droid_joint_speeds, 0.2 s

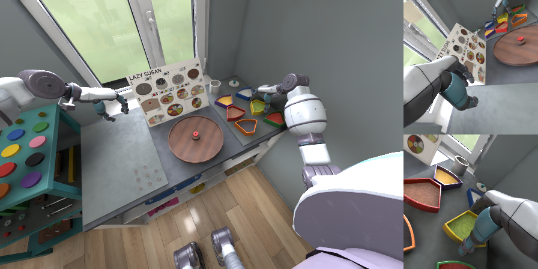R joints 35 35 21 91 45 -76 -23, 669 -613 52, -1 -1 -100, 99 10 -1, 113, tips 21 -9 153, 30 124 155, 6 125 155. L joints 118 54 -104 100 99 -40 -18, 748 184 197, 0 0 -100, -53 85 0, 42, tips 22 -27 153, 34 -89 155, 9 -90 155. Torso joints 437. Base. Head -22 56. Camera 202 -26 673, 51 -20 -83, -37 -93 0

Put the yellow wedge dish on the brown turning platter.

[-0.02, -0.02, -0.01, -0.05, 0.00, 0.07, -0.04, 0.11, -0.001, 0.021, 0.000, 0.000, -0.020, 0.000, 0.000, -0.020, 0.000, 0.00, 0.00, 0.00, 0.00, 0.00, 0.00, 0.00, 0.64, 0.000, 0.000, 0.000, 0.000, 0.000, 0.000, 0.000, 0.000, 0.000, 0.000, 0.000, 0.000, 0.00, 0.00, 0.00]
